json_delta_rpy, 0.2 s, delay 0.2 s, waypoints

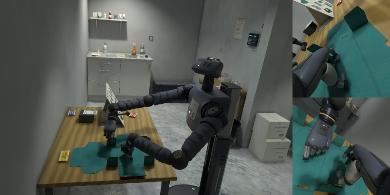R 640 -6 84, 2 12 -99, 14 98 12, 27, tips 16 18 106, 16 76 107, 6 43 75, -10 40 66, -21 39 60. L 527 45 -1, 1 -2 -100, -20 98 -2, 27, tips 16 -18 106, 16 -77 108, 6 -43 75, -10 -40 66, -21 -39 60. Base. Camera 654 1283 861, -16 -93 -34, -99 14 8

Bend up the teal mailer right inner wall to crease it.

{"right": {"position": {"x": -22.5, "y": -87.7, "z": 0.0}, "rotation": {"roll": -0.8, "pitch": 0.2, "yaw": 0.1}, "thumb": {"thumb_x": -1.1, "thumb_y": -0.6, "thumb_z": 0.2}, "index": {"index_x": 0.0, "index_y": 0.1, "index_z": 0.9}, "middle": {"middle_x": 0.0, "middle_y": 0.0, "middle_z": -0.1}, "ring": {"ring_x": -0.7, "ring_y": -0.4, "ring_z": 0.5}, "little": {"little_x": 0.8, "little_y": -0.8, "little_z": 0.2}}, "left": {"position": {"x": 0.0, "y": 0.6, "z": -8.2}, "rotation": {"roll": 0.2, "pitch": 0.4, "yaw": 0.3}, "grip": 0.30, "thumb": {"thumb_x": 0.5, "thumb_y": 0.1, "thumb_z": 0.5}, "index": {"index_x": -0.1, "index_y": 0.7, "index_z": -0.1}, "middle": {"middle_x": -0.1, "middle_y": 0.0, "middle_z": 0.8}, "ring": {"ring_x": -0.1, "ring_y": -0.1, "ring_z": -0.1}, "little": {"little_x": 0.1, "little_y": -0.6, "little_z": -0.1}}}
